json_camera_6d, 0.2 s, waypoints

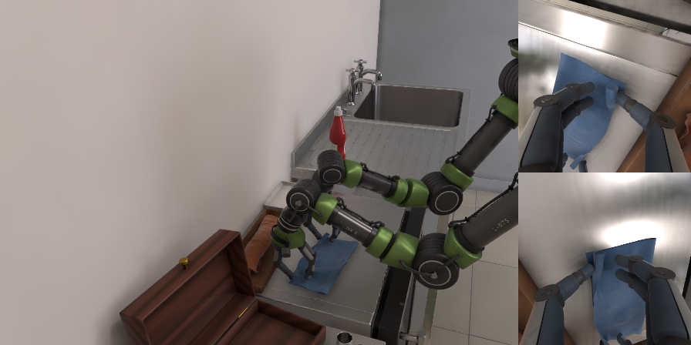R 200 188 1426, 27 90 35, 84 -4 -55, 28, tips 0 -24 146, 12 22 146, -12 22 146. L 107 271 1278, 28 89 35, -94 17 30, 28, tips 0 23 145, 12 -22 146, -12 -22 146. Base. Camera 856, -5 -89 -46
{"right": {"position": [0.200, 0.188, 1.426], "rotation": [0.476, -0.441, 0.761, 0.836, -0.042, -0.548], "gripper": 0.028, "thumb": [0.000, -0.024, 0.146], "index": [0.012, 0.022, 0.146], "middle": [-0.012, 0.022, 0.146]}, "left": {"position": [0.107, 0.271, 1.278], "rotation": [-0.211, 0.417, -0.884, -0.937, 0.173, 0.304], "gripper": 0.028, "thumb": [0.000, 0.023, 0.145], "index": [0.012, -0.022, 0.146], "middle": [-0.012, -0.022, 0.146]}, "base": [0.000, 0.000, 0.000]}

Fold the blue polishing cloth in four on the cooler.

{"right": {"position": [0.196, 0.187, 1.428], "rotation": [0.477, -0.440, 0.761, 0.839, -0.030, -0.543], "gripper": 0.028, "thumb": [0.000, -0.023, 0.146], "index": [0.012, 0.022, 0.146], "middle": [-0.012, 0.023, 0.147]}, "left": {"position": [0.104, 0.270, 1.279], "rotation": [-0.210, 0.421, -0.883, -0.939, 0.166, 0.303], "gripper": 0.028, "thumb": [0.000, 0.023, 0.145], "index": [0.012, -0.022, 0.146], "middle": [-0.012, -0.022, 0.146]}, "base": [0.000, 0.000, 0.000]}
